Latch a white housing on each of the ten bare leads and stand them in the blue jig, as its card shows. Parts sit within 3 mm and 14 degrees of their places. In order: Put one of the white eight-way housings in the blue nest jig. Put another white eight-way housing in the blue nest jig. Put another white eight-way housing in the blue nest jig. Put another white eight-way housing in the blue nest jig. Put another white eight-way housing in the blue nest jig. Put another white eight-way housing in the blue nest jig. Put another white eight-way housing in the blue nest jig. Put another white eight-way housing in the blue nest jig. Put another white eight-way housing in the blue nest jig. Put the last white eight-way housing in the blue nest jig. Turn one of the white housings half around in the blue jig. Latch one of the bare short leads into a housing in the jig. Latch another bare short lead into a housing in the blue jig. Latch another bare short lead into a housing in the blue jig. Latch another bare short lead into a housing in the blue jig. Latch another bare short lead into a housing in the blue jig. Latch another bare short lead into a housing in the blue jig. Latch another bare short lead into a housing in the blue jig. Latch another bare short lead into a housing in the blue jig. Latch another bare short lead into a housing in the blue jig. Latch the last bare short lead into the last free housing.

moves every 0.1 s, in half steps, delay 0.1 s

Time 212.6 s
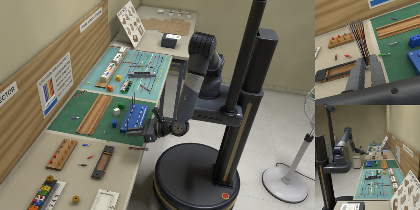C536 R479711485407534515516500599013e547614511

B501447500
B500452500
B500458499
B500463499
B500468500
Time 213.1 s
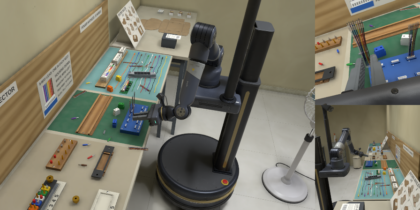C536 R483711511407534515516500599013e551614536

B500474500
B500480500
B500486500
B500492500
hold
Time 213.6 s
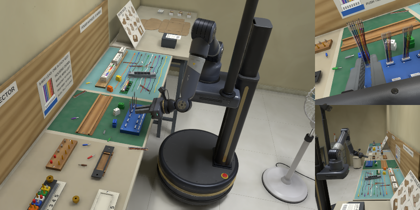C536 R484711521407534515516500599013e552614546

hold
R491514504
R483530507501500498500
R473538509503498499500
R468536506
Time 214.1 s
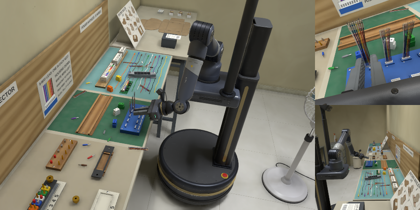C536 R481717521407534515516499599013e549618544

R469530509
R475518505497500501500
R487506504
hold
hold
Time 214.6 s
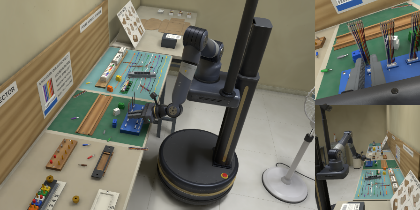C536 R475721522407534515515500599013e545623543

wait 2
R502508496495500493500
R503516490489500487500
R502514492487500491500
R500510496490500497500
R501510498494498499500
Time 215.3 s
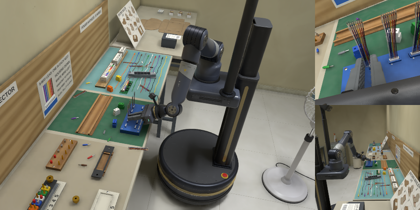C536 R475723520409540512516506599013e544622544

R501512498
R500512500
hold
R499506502499500497500
hold
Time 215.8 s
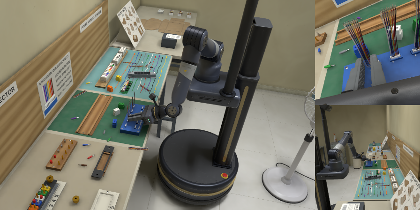C536 R475724520409540511515508599013e544623544

hold
R504502506
R505500507
R504500509
R502502510
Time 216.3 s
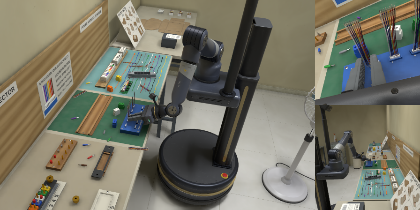C536 R476724520409540511515508599013e544622544

R502502510
R499502511
R499502511
R499504511
hold
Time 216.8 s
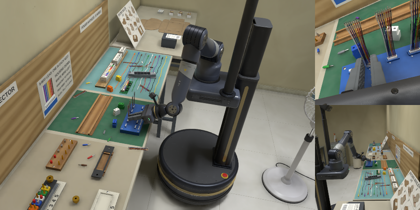C536 R476724522409541510515508599013e544622544

hold
hold
R501502507
R502502510
R502502510
R503502508
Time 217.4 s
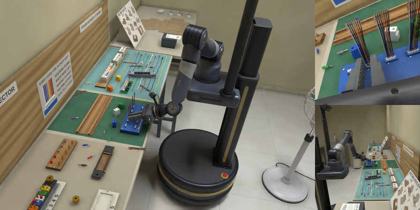C536 R476724522409540510515508599013e544621545

R501502507504502497500
R502502505508502497500
R501502503513500497500
R499502502515500497500
R499502502513500497500
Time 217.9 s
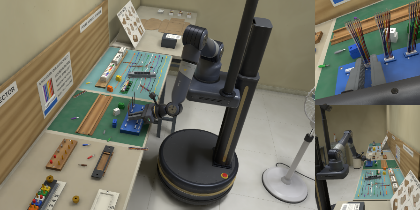C536 R476724522410541514515500599013e544622544

R501502503
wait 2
R501500503
R501496503
R498494504
R496490503501500498500
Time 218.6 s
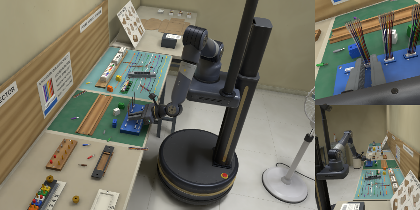C536 R476724522410541515515497599013e544622544

hold
hold
hold
R501494503494500512500
R502490501487500520500
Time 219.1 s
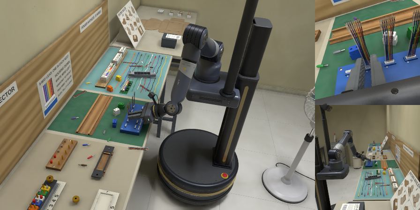C536 R475723523410541515515497599013e544622544

R501490498491500518500
R500492500
R499496502
hold
hold
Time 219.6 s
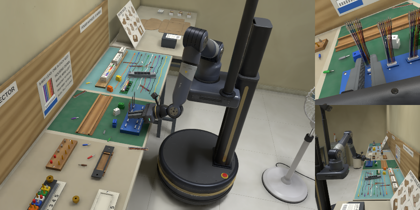C536 R475721522406532513515504599013e544623543

hold
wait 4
R504500506506500501500
R505502512512500499500
R505506512513500497500
R503508508512500499500
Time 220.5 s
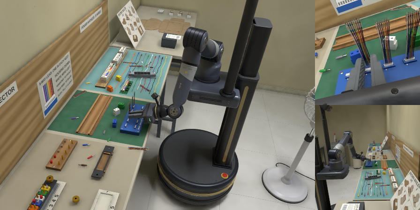C536 R476722524406532515515497599013e545624543

R501508503
R499506502
hold
hold
hold
R502500501
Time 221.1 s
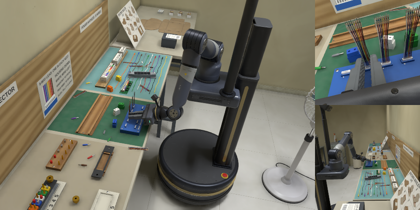C536 R476724524406531516515494599013e544625542

hold
hold
hold
R498500499
R496500498
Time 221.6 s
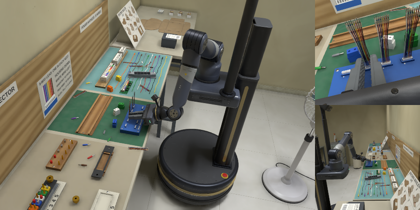C536 R476724524406531516515494599013e544626542

R496500498
R497500496
R497500496
R497500496
R496500498
